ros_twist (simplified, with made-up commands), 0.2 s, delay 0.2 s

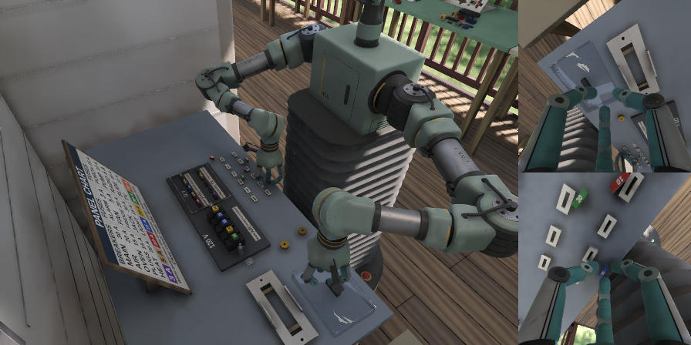R 290 -62 22, 0 0 -100, -100 -10 0, 21, tips 0 -18 147, 16 10 146, -16 9 146. L 403 398 160, 0 0 -100, 100 7 0, 27, tips 0 22 147, 19 -11 147, -19 -11 147. Base. Camera 726 704 901, -33 -64 -69, -89 46 -1

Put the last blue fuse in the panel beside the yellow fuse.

right_twist: {linear: {x: 0.000, y: 0.000, z: 0.000}, angular: {x: 0.00, y: 0.00, z: 0.00}}
right_gripper: {position: 0.010}
right_thumb: {thumb_x: 0.000, thumb_y: 0.011, thumb_z: 0.000}
right_index: {index_x: -0.005, index_y: -0.003, index_z: 0.000}
right_middle: {middle_x: 0.007, middle_y: -0.006, middle_z: 0.001}
left_twist: {linear: {x: 0.000, y: 0.000, z: 0.000}, angular: {x: 0.00, y: 0.00, z: 0.00}}
left_gripper: {position: 0.027}
left_thumb: {thumb_x: 0.000, thumb_y: 0.000, thumb_z: 0.000}
left_index: {index_x: 0.000, index_y: 0.000, index_z: 0.000}
left_middle: {middle_x: 0.000, middle_y: 0.000, middle_z: 0.000}
cmd_vel: {linear: {x: 0.000, y: 0.000}, angular: {z: 0.00}}
